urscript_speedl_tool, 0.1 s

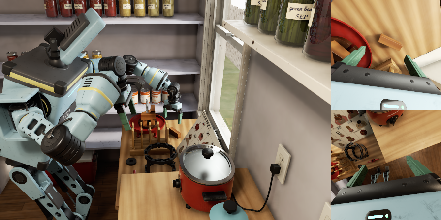R -125 515 923, 26 97 -2, -7 0 -100, 110. L 54 884 1590, -1 100 -3, 74 -1 -67, 110. Base. Camera 1004, 0 46 89, 100 -1 0

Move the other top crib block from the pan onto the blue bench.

speedl(in_tool([0.000, 0.000, 0.000, 0.00, 0.00, 0.00]), a=5) # right
rq_move(0) # right
speedl(in_tool([-0.043, -0.094, -0.201, -0.02, -0.11, -0.97]), a=5) # left
rq_move(19) # left
set_base([0.000, 0.000, 0.00])
